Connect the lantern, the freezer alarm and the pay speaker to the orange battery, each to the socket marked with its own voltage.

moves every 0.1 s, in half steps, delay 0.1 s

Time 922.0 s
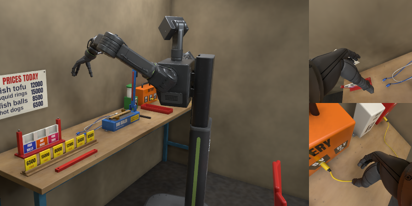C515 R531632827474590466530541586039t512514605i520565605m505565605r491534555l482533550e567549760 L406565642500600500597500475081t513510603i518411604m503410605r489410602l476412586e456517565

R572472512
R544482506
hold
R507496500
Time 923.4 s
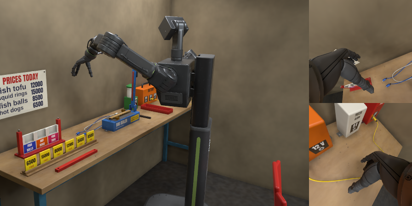C515 R545627830474590466530541586058t513492604i514587605m505538571r491534555l482533550e571546759 L406565642500600500597500475081t513510603i518411604m503410605r489410602l476412586e456517565

Rm500499494
hold
hold
hold
R501474496t500506501i500494501
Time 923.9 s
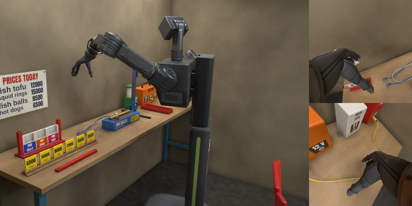C515 R545627830474590466530541586061t513490603i513589604m505537563r491534555l482533550e571546759 L406565642500600500597500475081t513510603i518411604m503410605r489410602l476412586e456517565

R502448494500498500500t500510499i500488496
R501410488502496501500t500513494i500484489
R502384479502492501500t499513488i500487487
R498364463503486502500t500511488i501490491
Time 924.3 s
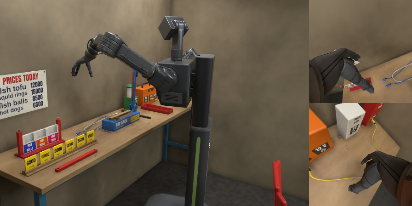C515 R545621830475590466529541586044t513500603i513575600m505536563r491534555l482533550e572543757 L406565642500600499597500475081t513510603i518411604m503410605r489410602l476412586e456517565

R494356443503480502500t500511492i501490497
R486360423504472505500t501510496i501491499
R477370405506466506500t501508499i501495500
R462390388506458509500t500503500i500497500
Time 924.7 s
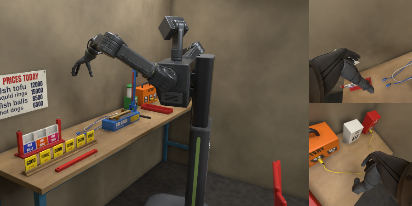C515 R544598822477591466520539590023t513514591i514562592m505536563r491534555l482533550e580529749 L406565642500600499597500475081t513510603i518411604m503410605r489410602l476412586e456517565

R449408375506452509500t500501500
R433432369505448511500
R420452367505446511500t500502500
R406476370504446512500t500502499i500497499
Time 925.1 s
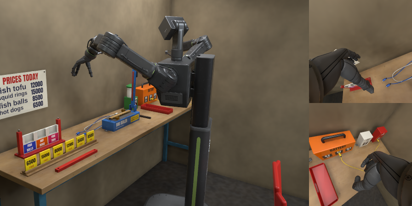C515 R536582803482592465495535593018t514518591i514559592m505536563r491534555l482533550e590520736 L406565642500600499597500475081t513510603i518411604m503410605r489410602l476412586e456517565

R396492375503446514500t500502500i500499500e514502486
R389508382502448516500
R382520388500450514500i500501500
R378532395500452514500i500501500
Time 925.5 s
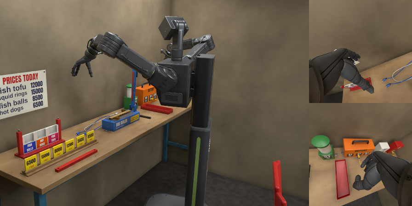C515 R518580780488592462461530587015t514520591i514558592m505536563r491534555l482533550e592520733 L406565642500600499597500475081t513510603i518411604m503410605r489410602l476412586e456517565

R376542401499454512500
R374552408499456512500
R372560415499458512500
R370568421497460512500
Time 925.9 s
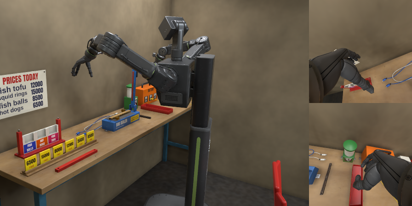C515 R500586766492592461441528576015t514520591i514559591m505536563r491534555l482533550e587522740 L406565642500600499597500475081t513510603i518411604m503410605r489410602l476412586e456517565

R372574424497462512500
R375582431497466512500
R379590436498468511500
R384600444496472509500
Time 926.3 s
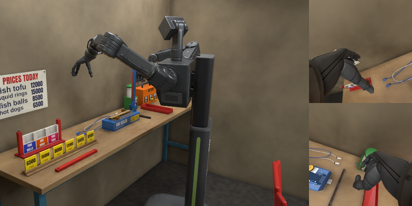C515 R476599753497591458422525558015t514520591i514559591m505536563r491534555l482533550e567539758 L406565642500600499597500475081t513510603i518411604m503410605r489410602l476412586e456517565

R389608447496474509500
R397618456496478509500
R410626462497480508500
R430628468499484504500
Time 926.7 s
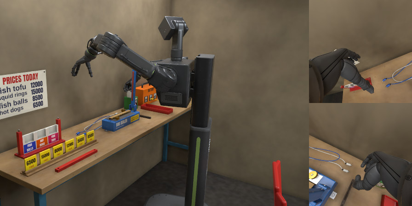C515 R458617745500590456414522545015t514520591i514559591m505536563r491534555l482533550e552569763 L406565642500600499597500475081t513510603i518411604m503410605r489410602l476412586e456517565

R449620476501490503500
R472596484501494503500
R487568491
R496540495
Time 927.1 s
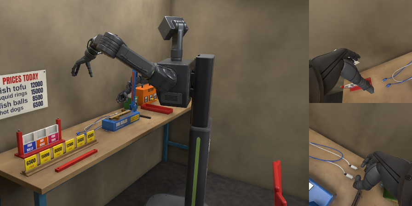C515 R450634742502589455411521539015t514520591i514559591m505536563r491534555l482533550e545582761 L406565642500600500597500475081t513510603i518411604m503410605r489410602l476412586e456517565

R499522497
hold
hold
R501500498
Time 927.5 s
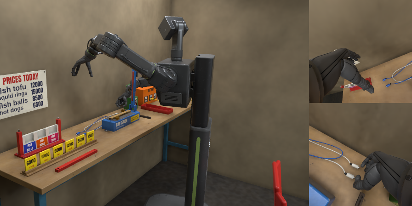C515 R449640741501589455410521539015t514520591i514559591m505536563r491534555l482533550e544585760 L406565642500600500597500475081t513510603i518411604m503410605r489410602l476412586e456517565

hold
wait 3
R503512485t500501500i500499500
R503528473500498500500
R504548462e489524491
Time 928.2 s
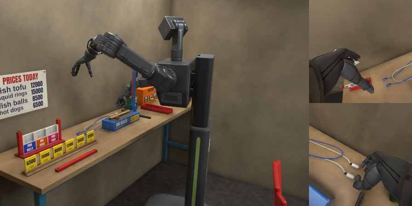C515 R449641741501589455410521539015t514520591i514559591m505536563r491534555l482533550e544585760 L406565642500600500597500475081t513510603i518411604m503410605r489410602l476412586e456517565

R502556461
R503552471
R502542482
R503526492
